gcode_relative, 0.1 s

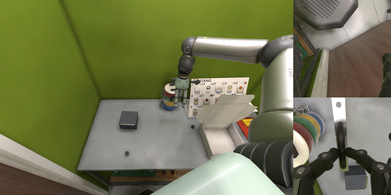R 523 -424 1077, -1 1 -100, -89 46 1, 7, tips 0 -13 145, 23 78 145, 0 11 146, -23 84 143. L 163 196 815, -22 0 -98, -56 82 12, 126, tips 0 76 145, 23 -74 147, 0 -74 147, -23 -74 147. Base. Head -24 46. Camera 126 -35 1602, 63 -28 -72, -41 -91 0

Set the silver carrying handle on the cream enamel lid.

T1 G91 G1 X19.0 Y-7.9 Z9.0 A-0.2 B0.1 C0.6 S0.0
